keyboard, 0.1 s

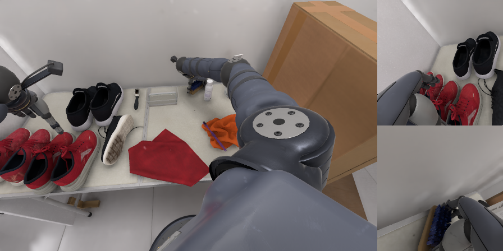R 41 610 747, -3 100 4, 76 0 65, 95, tips 15 -8 124, 21 102 125, 3 102 125, -12 96 122, -28 97 106. L -412 373 305, 0 100 0, 76 0 -65, 96, tips 15 12 123, 21 -106 124, 4 -106 125, -13 -107 122, -28 -104 102. Camera 629, 0 79 61, 100 0 0

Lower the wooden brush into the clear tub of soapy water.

R> a2 r13 s3 x15
